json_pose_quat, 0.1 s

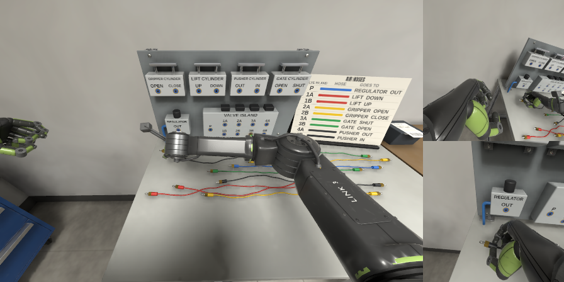R 539 172 913, 13 50 -86, 97 -25 0, 0, tips 18 37 106, 19 59 108, 6 45 63, -10 43 56, -22 42 51. L 406 432 1088, 14 -78 -62, -99 -17 -1, 15, tips 17 -25 107, 17 -68 108, 6 -44 74, -10 -40 66, -21 -39 60. Base. Camera 106 3 1343, 76 -2 -65, -2 -100 0
{"right": {"position": [0.539, 0.172, 0.913], "rotation": [0.166, -0.762, -0.590, -0.211], "gripper": 0.000, "thumb": [0.018, 0.037, 0.106], "index": [0.019, 0.059, 0.108], "middle": [0.006, 0.045, 0.063], "ring": [-0.010, 0.043, 0.056], "little": [-0.022, 0.042, 0.051]}, "left": {"position": [0.406, 0.432, 1.088], "rotation": [0.280, 0.687, -0.579, 0.338], "gripper": 0.015, "thumb": [0.017, -0.025, 0.107], "index": [0.017, -0.068, 0.108], "middle": [0.006, -0.044, 0.074], "ring": [-0.010, -0.040, 0.066], "little": [-0.021, -0.039, 0.060]}, "base": [0.000, 0.000, 0.000]}

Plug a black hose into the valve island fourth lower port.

{"right": {"position": [0.534, 0.123, 0.935], "rotation": [0.159, -0.805, -0.529, -0.218], "thumb": [0.020, 0.056, 0.093], "index": [0.022, 0.039, 0.094], "little": [-0.021, 0.041, 0.051]}, "left": {"rotation": [0.279, 0.687, -0.579, 0.338], "gripper": 0.016, "middle": [0.006, -0.044, 0.075]}}
